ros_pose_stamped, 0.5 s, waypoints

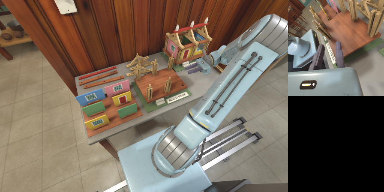R 380 -283 134, 25 91 -33, 91 -33 -24, 30. Base. Camera 6 154 611, 53 -24 -81, -42 -91 0
pose: {position: {x: 0.3797, y: -0.2825, z: 0.1336}, orientation: {x: -0.706, y: -0.407, z: -0.411, w: 0.409}}
gripper: {position: 0.0303}
base: {forward: 0.0000, left: 0.0000, turn_left: 0.000}

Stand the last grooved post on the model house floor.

pose: {position: {x: 0.3937, y: -0.4146, z: 0.1125}, orientation: {x: -0.897, y: -0.249, z: -0.258, w: 0.259}}
base: {forward: 0.0000, left: 0.0002, turn_left: 0.000}
